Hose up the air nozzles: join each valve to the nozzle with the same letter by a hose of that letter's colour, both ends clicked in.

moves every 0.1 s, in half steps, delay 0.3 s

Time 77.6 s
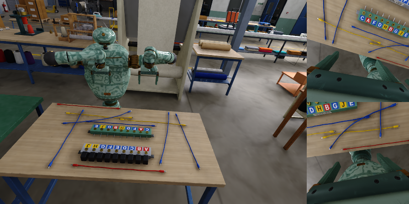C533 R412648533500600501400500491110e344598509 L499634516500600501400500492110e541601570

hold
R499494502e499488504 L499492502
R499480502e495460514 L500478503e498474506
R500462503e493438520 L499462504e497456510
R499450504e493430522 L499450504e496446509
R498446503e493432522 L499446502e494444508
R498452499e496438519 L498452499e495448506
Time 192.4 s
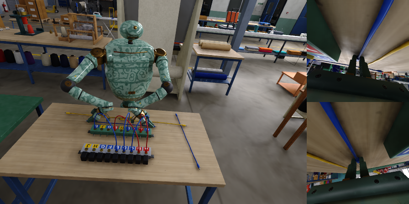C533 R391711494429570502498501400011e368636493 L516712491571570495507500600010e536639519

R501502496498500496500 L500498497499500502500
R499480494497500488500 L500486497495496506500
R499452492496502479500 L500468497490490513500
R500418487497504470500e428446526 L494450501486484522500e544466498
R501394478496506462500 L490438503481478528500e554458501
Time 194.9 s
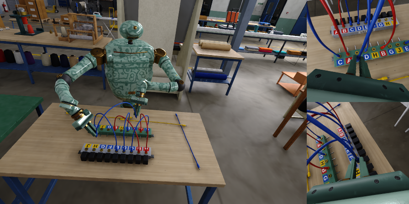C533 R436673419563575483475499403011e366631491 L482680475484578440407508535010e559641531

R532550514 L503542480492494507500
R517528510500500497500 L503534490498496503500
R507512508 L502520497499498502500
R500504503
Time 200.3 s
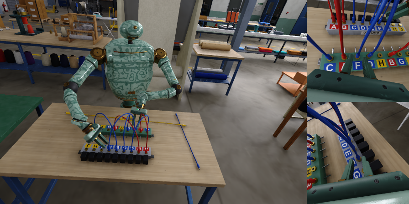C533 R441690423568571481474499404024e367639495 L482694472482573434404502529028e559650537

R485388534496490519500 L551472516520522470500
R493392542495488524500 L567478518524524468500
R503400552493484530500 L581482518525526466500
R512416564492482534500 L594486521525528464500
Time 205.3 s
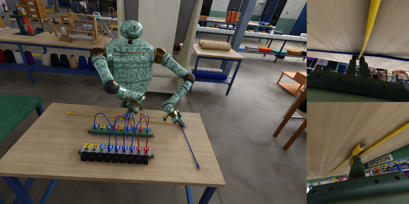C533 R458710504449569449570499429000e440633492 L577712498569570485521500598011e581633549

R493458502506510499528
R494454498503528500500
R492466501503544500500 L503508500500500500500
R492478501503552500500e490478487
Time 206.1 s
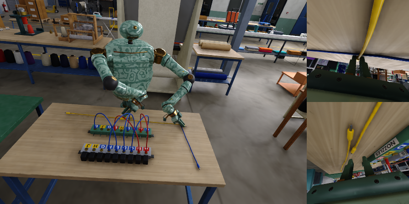C533 R455700505434571475536501407028e439623488 L577712498570570485521500598011e581633549

R490498500503536500500
R494500501500526500500
R496500499500516500500
hold
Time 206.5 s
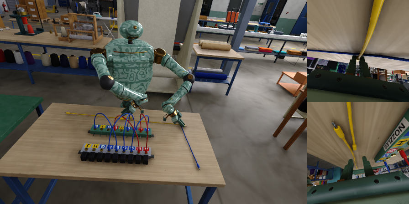C533 R452699505430571500503502400028e434621485 L577712498570570485521500598011e581633549

hold
hold
hold
hold
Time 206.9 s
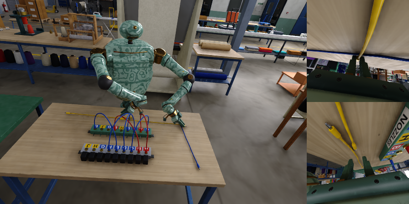C533 R451699505430571505496502400028e433621485 L577712498570570485521500598011e581633549

R501502498
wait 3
R504524501499502502494
R506546502496502502500
R504544501496502502500
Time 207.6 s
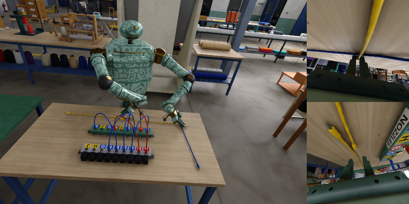C533 R452699505430571505496502400028e433621485 L577712498570570485521500598011e581633549

R501530498
R500518493
R502510491
R500510493e493514502
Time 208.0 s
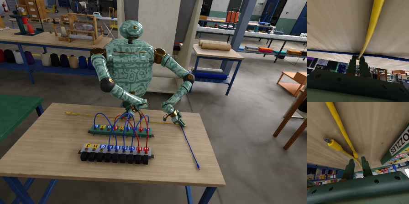C533 R452708505429570504494500400022e435628488 L577712498570570485521500598011e581633549

R501512496
R501512498
R501508498
R501504498
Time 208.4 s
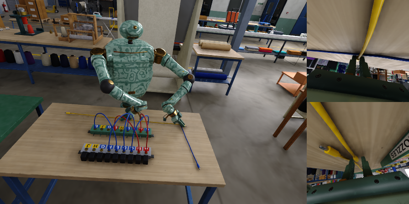C533 R452711504429570504494500400022e434630488 L577712498570570485521500598011e581633549

hold
hold
R501504498498500499478
hold
hold
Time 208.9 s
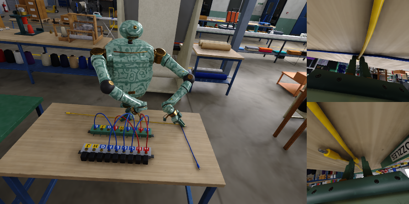C533 R452711504429570505494501400022e434631489 L577712498570570485521500598011e581633549

hold
hold
hold
R499480494494502491500 L501498498497494508500
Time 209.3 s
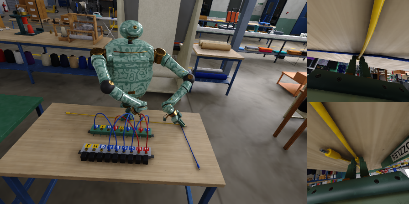C533 R452711504429570505494501400011e434631489 L577712498570570485521500598011e581633549

R496452492492506481500 L497486498491488516500
R488420489489512472500 L484466498486482522500
R479398482485514466500e409410454 L466454502484478528500
R472390471484514465500e392410464 L452450501482476531500
R464392461485514466500 L438452499480474533500
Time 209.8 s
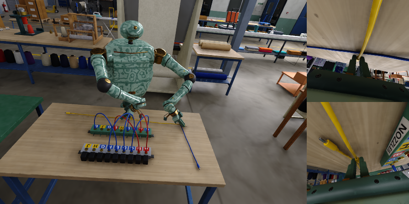C533 R451701502439579503489495401011e426621482 L576709498563576487512507599011e584630551

R458398453487514468500 L424454498480472533500e507476498
R452404447488514469500 L413456500480472533500e500478487
R448410436486514469500 L398456496479474534500
R446416429486514472500 L388460493479472534500
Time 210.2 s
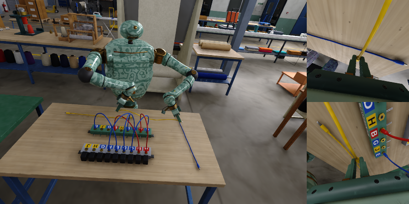C533 R444678494463593497477488403011e400602477 L563698498546588485489522597011e587625553

R448426423486512472500 L380464493478472536500
R448438419488510473500 L376468489478472536500
R450450417486510475500 L374472485479472534500
R455460416488510476500 L372478481479474534500
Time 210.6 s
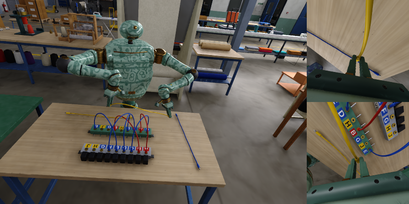C533 R433660479485598490464485408011e370594485 L539689497526594478462531587011e584623547

R461474416488510476500 L372484477479474534500
R468484413488510476500 L373488472479474534500
R475498414488510476500 L375494466479474534500
R480512413488510476500 L376500462479474534500
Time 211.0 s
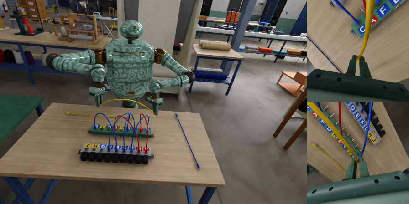C533 R422650459505598481454485413011e354597495 L508684492505594466434529569011e574626536

R490530413486510475500 L378506456478474533500
R499548414488510473500 L383510449478474533500
R508568419487510470500 L392518444479474532500
R518586426484512468500 L404524441480476530500
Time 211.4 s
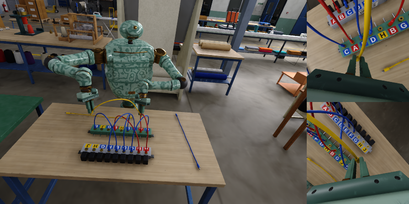C533 R419653442519594473446487417011e350603498 L484684485493588454418521553011e558635527

R524602441482512467500 L426526445481480528500
R525606456482512467500 L448526453483482522500
R521596476486512469500 L470520467488488516500
R514580491489510474500 L486514482493492510500
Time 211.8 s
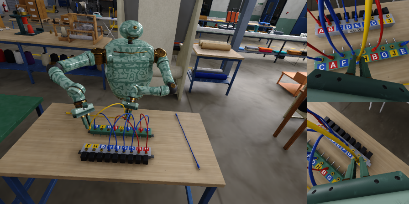C533 R422674423539583459435493424011e351614497 L461689471483577439406505532011e542646525

R508558499492506481500 L496510492494496505500
R505540504495504486500 L501504496496498502500
R505520504498502493500
L502500501
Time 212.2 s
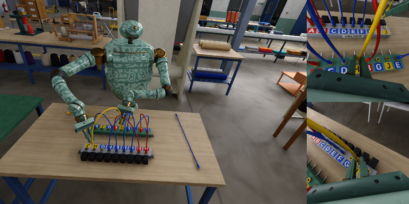C533 R424688420548572451430498429011e352624499 L458691467481573434404500527011e537650526

R503502502
hold
R500500503
hold
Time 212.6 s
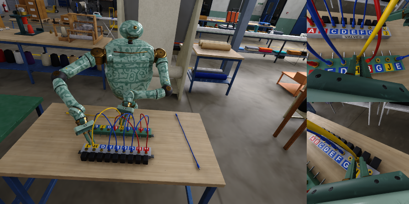C533 R424690420550570449429499430011e353626499 L458692467481573434404499527011e537650527

L500500500
hold
R502502501 L499502502
R500512503 L499512502
R499520504 L500520503e499502502
R500522503 L500520503
R502518501 L500516500
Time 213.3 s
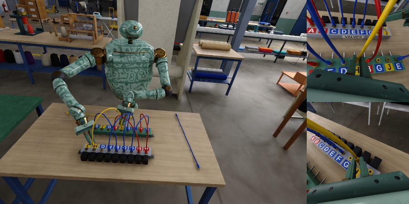C533 R424691421550570449429500430011e353627499 L458692467481573434404500527011e537651527

R500514500 L499512502
R499510502 L499508502
R500508503 L500508500
R502508501 L502510501
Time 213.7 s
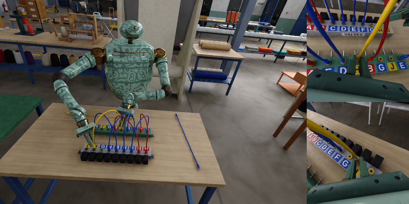C533 R424696421550570449429500430011e354628499 L458697467481573434404500527011e536651527

R502508501 L502510501
R500510500 L502510501
hold
hold
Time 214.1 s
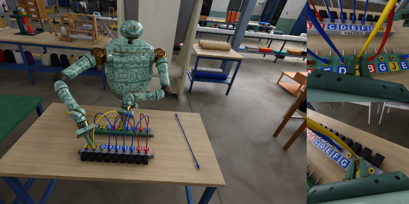C533 R424697421550570449429499430011e354629499 L458698467481572433404500527011e536652528

R502516501 L500516503
R502526501 L500526503
R502530501 L500530503
R500534503e510506493 L500534503
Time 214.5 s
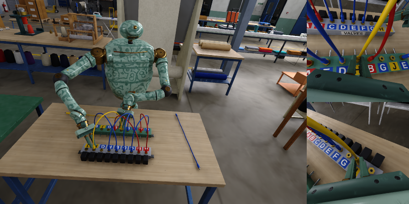C533 R424698421550570449429499430011e355630499 L458699467481572433404500527011e536653528

R500536503 L500536503
R500538503 L500538503
hold
hold
